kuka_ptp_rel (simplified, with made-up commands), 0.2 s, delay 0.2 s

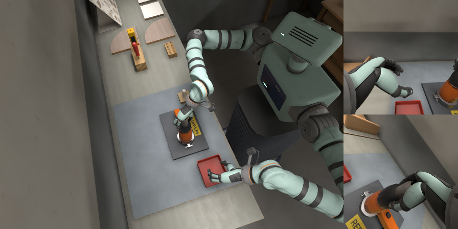R joints 102 38 -71 98 94 -93 96, 529 27 1051, -1 0 -100, 96 29 -1, 44, tips 13 11 105, 17 68 105, 3 67 105. L joints 16 98 3 129 -117 49 -101, 471 265 1090, 24 -66 -71, -94 -34 0, 46, tips 13 -10 104, 18 -69 105, 4 -69 105. Torso joints 227. Base. Camera 617 421 1894, -4 -47 -88, -96 25 -9

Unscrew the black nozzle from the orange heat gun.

R: PTP_REL {A1 -3.98, A2 -1.97, A3 6.18, A4 -7.80, A5 13.61, A6 0.63, A7 -33.68}
R: GRIP(29.0)
L: PTP_REL {A1 0.09, A2 0.02, A3 -0.06, A4 0.06, A5 -0.07, A6 0.04, A7 0.09}
L: GRIP(45.8)
